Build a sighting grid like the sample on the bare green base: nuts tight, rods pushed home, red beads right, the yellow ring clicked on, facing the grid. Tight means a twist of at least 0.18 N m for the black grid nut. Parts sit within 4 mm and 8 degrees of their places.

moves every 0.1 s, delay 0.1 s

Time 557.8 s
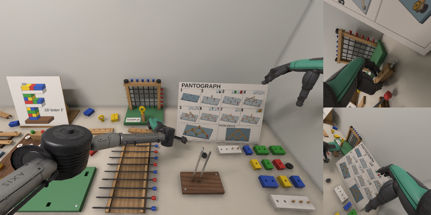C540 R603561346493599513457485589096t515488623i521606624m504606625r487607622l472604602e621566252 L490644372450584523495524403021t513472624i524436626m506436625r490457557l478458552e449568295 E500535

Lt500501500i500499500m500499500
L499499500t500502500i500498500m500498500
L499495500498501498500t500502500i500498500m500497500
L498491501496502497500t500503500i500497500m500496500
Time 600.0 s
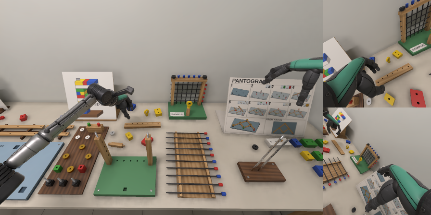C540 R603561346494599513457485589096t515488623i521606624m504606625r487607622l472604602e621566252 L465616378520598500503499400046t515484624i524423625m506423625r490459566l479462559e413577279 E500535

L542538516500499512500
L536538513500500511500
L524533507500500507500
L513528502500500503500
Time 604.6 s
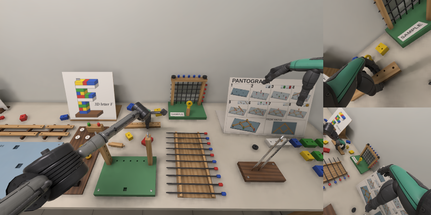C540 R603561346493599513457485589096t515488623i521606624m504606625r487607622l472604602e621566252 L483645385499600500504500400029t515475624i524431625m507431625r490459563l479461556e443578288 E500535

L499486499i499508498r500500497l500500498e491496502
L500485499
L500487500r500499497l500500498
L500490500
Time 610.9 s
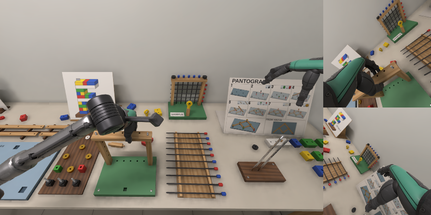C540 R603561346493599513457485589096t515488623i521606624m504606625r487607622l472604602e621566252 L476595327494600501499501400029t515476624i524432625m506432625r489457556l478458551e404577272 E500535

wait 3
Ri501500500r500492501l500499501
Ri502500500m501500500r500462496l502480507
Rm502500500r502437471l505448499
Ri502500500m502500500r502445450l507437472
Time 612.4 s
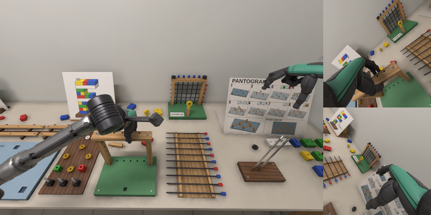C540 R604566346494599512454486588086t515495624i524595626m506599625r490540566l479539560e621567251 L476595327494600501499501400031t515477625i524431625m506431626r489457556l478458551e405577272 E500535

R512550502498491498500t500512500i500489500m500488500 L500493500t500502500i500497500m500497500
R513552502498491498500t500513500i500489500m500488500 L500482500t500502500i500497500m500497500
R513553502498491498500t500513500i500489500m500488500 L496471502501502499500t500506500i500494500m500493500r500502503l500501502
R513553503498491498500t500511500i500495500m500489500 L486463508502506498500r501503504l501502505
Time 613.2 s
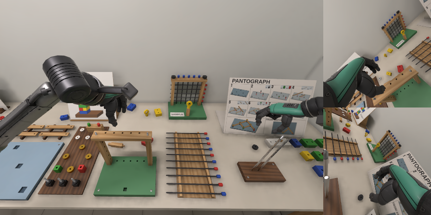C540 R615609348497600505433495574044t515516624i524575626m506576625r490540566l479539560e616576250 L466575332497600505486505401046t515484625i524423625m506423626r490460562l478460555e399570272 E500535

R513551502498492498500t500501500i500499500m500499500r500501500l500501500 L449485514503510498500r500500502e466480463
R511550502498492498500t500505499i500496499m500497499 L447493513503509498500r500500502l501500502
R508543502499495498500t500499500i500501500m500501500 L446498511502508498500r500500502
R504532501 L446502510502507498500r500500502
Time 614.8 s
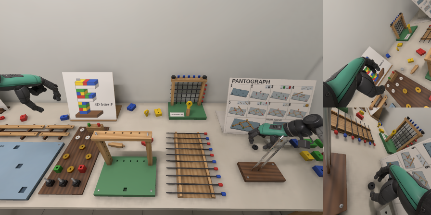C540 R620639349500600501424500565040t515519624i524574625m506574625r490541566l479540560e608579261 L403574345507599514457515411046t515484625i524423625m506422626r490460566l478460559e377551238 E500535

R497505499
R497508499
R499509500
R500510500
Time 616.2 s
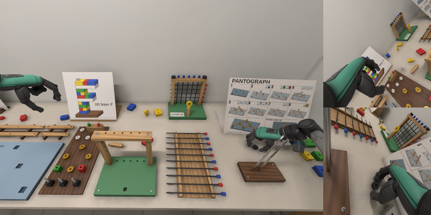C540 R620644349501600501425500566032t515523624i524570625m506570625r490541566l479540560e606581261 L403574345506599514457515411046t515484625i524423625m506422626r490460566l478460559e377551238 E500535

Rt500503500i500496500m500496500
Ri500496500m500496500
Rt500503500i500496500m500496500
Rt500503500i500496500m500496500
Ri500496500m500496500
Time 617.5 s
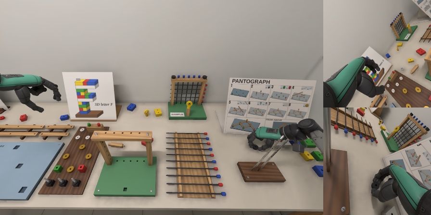C540 R620644349501600501425500566018t515530624i524562625m506562625r490541563l479540557e606581261 L403574345506599514457515411046t515484625i524423625m506422626r490460566l478460559e377551238 E500535

R500487500t502515496l501500498
R500485500r500500497l500500498
R500486500
R500489500t502516495m500493497r500501497l500500498
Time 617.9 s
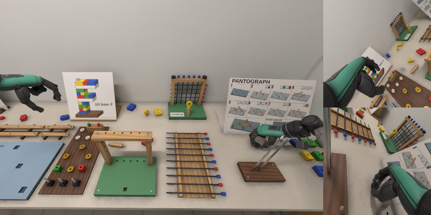C540 R620639349501600501425500566017t515529624i524562625m506560625r490540560l479540555e608580260 L403574345506599514457515411046t515484625i524423625m506422626r490460566l478460559e377551238 E500535

R500492500
R500495500r500501497l500501498
R500497500
hold
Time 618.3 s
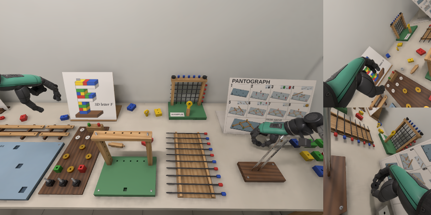C540 R620636349501600501425500566017t516529624i524562625m506560625r490541557l478540553e609580259 L403574345506599514457515411046t515484625i524423625m506422626r490460566l478460559e377551238 E500535

Rr500501499l500501499
R500499500
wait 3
R495487498500499500500
R489472497500498500500
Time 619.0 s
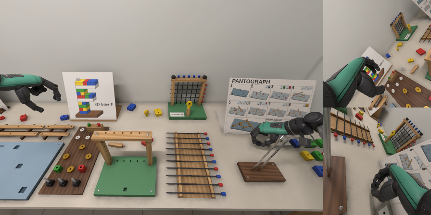C540 R620636349501600501425500566017t516529624i524562625m506560625r490542556l478542551e609580259 L403574345506599514457515411046t515484625i524423625m506422626r490460566l478460559e377551238 E500535

R483459495500497500500
R480453495500496500500
R479449495499496501500
R479448495499496501500
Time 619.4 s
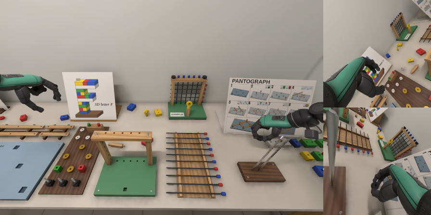C540 R613621348501600501422500563017t516529624i524562625m506560625r490542556l478542551e612578255 L403574345506599514457515411046t515484625i524423625m506422626r490460566l478460559e377551238 E500535

R477449495499496501500
R474450495500495501500
R470453495500495501500
R466457494499495501500
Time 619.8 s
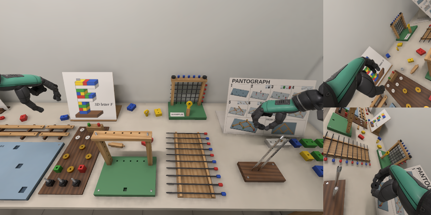C540 R604600345501600501418500558017t516529624i524562625m506560625r490542556l478542551e615575255 L403574345506599513457515411046t515484625i524423625m506422626r490460566l478460559e377551238 E500535

R460462493499495501500
R455468493500495501500
R451476493500496501500
R448483493499496501500
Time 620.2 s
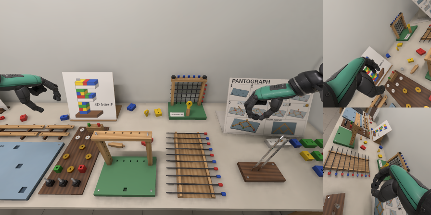C540 R588584343500600501415500552017t516529624i524562625m506560625r490542556l478542551e614573259 L403574345506599513457515411046t515484625i524423625m506422626r490460566l478460559e377551238 E500535

R446489493499495501500
R444494493500495501500
R444498493500496501500
R444500493500496501500
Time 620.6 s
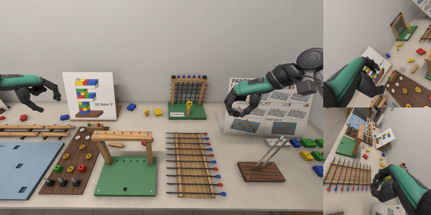C540 R566579340500600500411500546017t516529624i524562625m506560625r490542556l478542551e609575264 L403574345506599513457515411046t515484625i524423625m506422626r490460566l478460559e377551238 E500535

R444500493500496501500
R444499493500496501500
R444500493500496501500
R445500493500496501500
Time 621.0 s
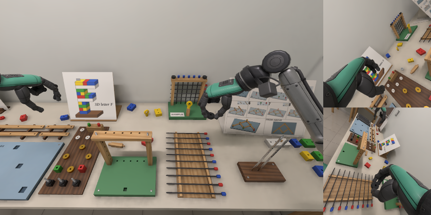C540 R543579337499600500409499541017t516529624i524562625m506560625r490542556l478542551e601578271 L403574345506599514457515411046t515484625i524423625m506422626r490460566l478460559e377551238 E500535

R445500493500496501500
R444499494500496501500
R444500494501496501500
R444500494501496501500
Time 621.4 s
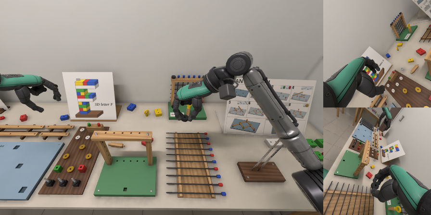C540 R520579334498600499407499536017t516529624i524562625m506560625r490542556l478542551e590579279 L403574345506599513457515411046t515484625i524423625m506422626r490460566l478460559e377551238 E500535

R445500494500496501500
R445499494500496501500
R444499494500496501500
R444500494501496501500e467490515
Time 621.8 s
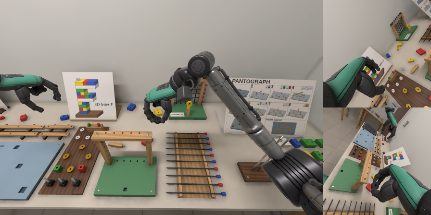C540 R497579332498600499405498531017t516529624i524562625m506560625r490542556l478542551e576578286 L403574345506599513457515411046t515484625i524423625m506422626r490460566l478460559e377551238 E500535

R444500495500496501500e475480518
R445500496500496501500e475476518
R445499496500496501500
R445499495501496501500
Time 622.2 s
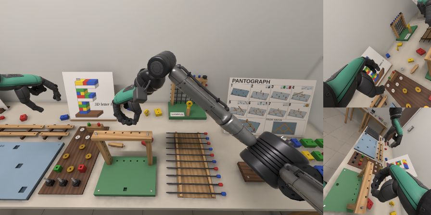C540 R474579330498600499403498525017t516529624i524562625m506560625r490542556l478542551e564571293 L403574345506599513457515411046t515484625i524423625m506422626r490460566l478460559e377551238 E500535

R445500495501497501500e461483506
R449502495500497501500e469475508
R465508497500498501500e483478507
R483514499e496488504
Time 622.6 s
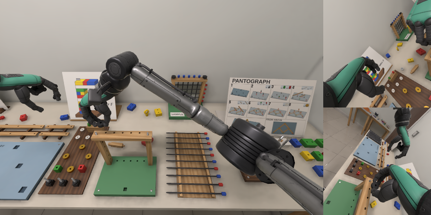C540 R451579328498600499402498519017t516529624i524562625m506560625r490542556l478542551e548563296 L404574345506599514457515411046t515484625i524423625m506422626r490460566l478460559e377551238 E500535

R495513501e503495502
R499508501500500501500e504496502
R499503501e503495502
R499501500e503495502
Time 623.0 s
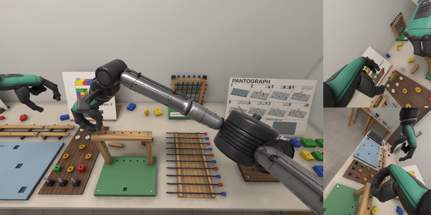C540 R446584328497600499402497519017t516529624i524562625m506560625r490542556l478542551e547559297 L403574345506599514457515411046t515484625i524423625m506422626r490460566l478460559e376551238 E500535

Re503494502
hold
hold
hold
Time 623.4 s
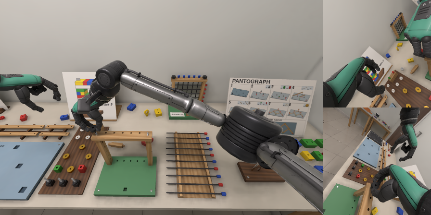C540 R446584328497600499402497518017t516529624i524562625m506560625r490542556l478542551e548557298 L403574345507599514457515411046t515484625i524423625m506422626r490460566l478460559e377551238 E500535

hold
R500501500e502495502
R500502500e503493503
R500503500e503493503
R500504500e502495502
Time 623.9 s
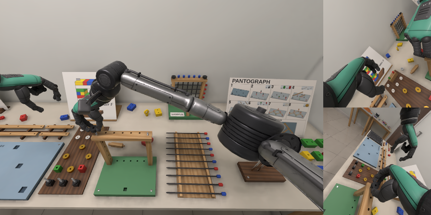C540 R446585328497600499402497519017t516529624i524562625m506560625r490542556l478542551e549556299 L403574345507599513457515411046t515484625i524423625m506422626r490460566l478460559e377551238 E500535

R501504500
R501503500
R500503499
R500504500
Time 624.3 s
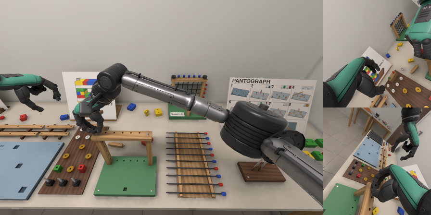C540 R446586328497600499402497518017t516529624i524562625m506560625r490542556l478542551e550555299 L403574345506599514457515411046t515484625i524423625m506422626r490460566l478460559e377551238 E500535

R500505500t500516496i498490497r499501499
R500504500
R500504500500503500500
R500503499500506500500
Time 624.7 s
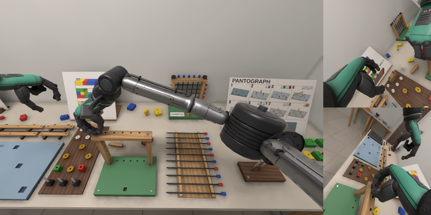C540 R446588328497600499402497519017t515529624i524562625m506560625r490543556l478542551e550555299 L403574345506599514457515411046t515484625i524423625m506422626r490460566l478460559e377551238 E500535

R501502499500511500500
R501502500500516500500
R500502500500519500500t503517495
R500501500500519500500
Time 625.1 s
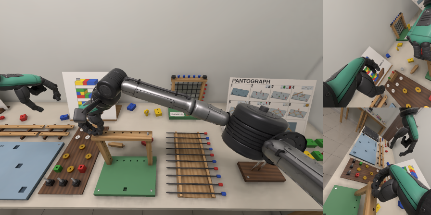C540 R446589328496600499405497532017t513529624i524561625m506561625r489543556l478542551e551556299 L403574345506599514457515411046t515484625i524423625m506422626r490460566l478460559e377551238 E500535

R500502500500520500500 L500500500
R501502500500520500500
R500501500500517500500t504517495
R500501500500514500500e497497500
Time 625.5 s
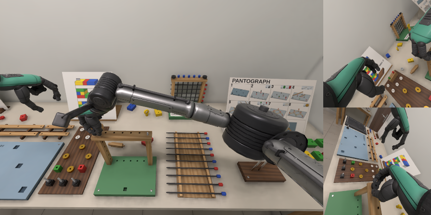C540 R446589328496600500418496557017t514529624i524561625m506561625r489543556l478542551e551556299 L403574345506599514457515411046t515484625i524423625m506422626r490460566l478460559e377551238 E500535

R500502500500509500500
R501502500500505499500
hold
hold
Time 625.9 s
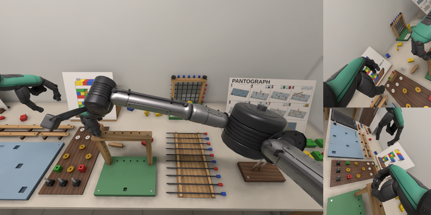C540 R446589328496600501426496568017t515529624i524562625m506561625r489543556l478542551e550555299 L404574345506599514457515411046t515484625i524423625m506422626r490460566l478460559e377551238 E500535

R500500500t503513497i499493498m500495498
Rt501504499i500498499m500498499
R500499500t500499500i500501500m500501500
R501498500t500499500i500501500m500501500
R501488501t500498500i499502500m500502500
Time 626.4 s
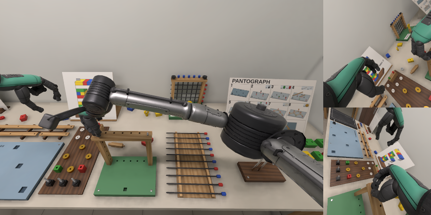C540 R446589328496600500427497568020t515528624i524563626m506562625r489543556l478542551e550555299 L404574345507599513457515411046t515484625i524423625m506422626r490460566l478460559e377551238 E500535

R504478503t500498500i500502500m500502500
R516477512t500495500i500507500m500507500r500499501l500499501
R531486523t500494500i500508500m500509500r500499502l500500503
R542496529t500496500r500498506l501498505
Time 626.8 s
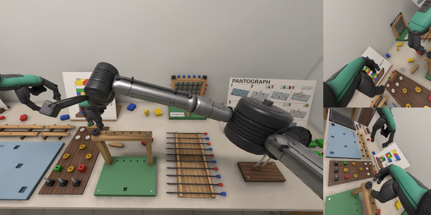C540 R451582331496600501427497568027t515524624i524567626m506566625r490542556l478541552e552552300 L404574345507599514457515411046t515484625i524423625m506422626r490460566l478460559e377551238 E500535

R547505529r500499504l501499503
R549512524r501497504l501498505e541506496
R550516520r501498504l501499504e542507493
R550519517l501499503e542509490
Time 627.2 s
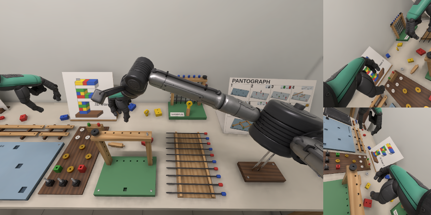C540 R469584342496600501427497568036t515521624i524572626m506572625r490540562l478539557e566554299 L404574345507599513457515411046t515484625i524423625m506422626r490460566l478460559e377551238 E500535

R550520515r500500502l500500502e540510487
R551522513r500501501e538509485
R551522513r499501501
R550524512
